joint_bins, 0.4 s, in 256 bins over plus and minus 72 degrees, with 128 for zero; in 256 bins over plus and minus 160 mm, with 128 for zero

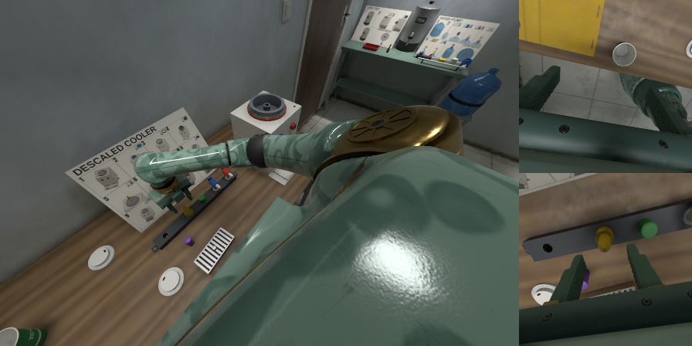R joints 52 20 -64 81 87 -112 89, 479 -113 110, 0 0 -100, -1 -100 0, 54. L joints 40 100 -33 130 131 -104 67, 301 415 347, 1 0 -100, 0 -100 0, 110. Torso joints 401. Base. Camera 90 -58 669, 36 -47 -80, -79 -61 0

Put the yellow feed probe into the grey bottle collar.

124 125 128 118 118 140 117 124 128 128 128 128 128 128 128 255 128 128 128 128
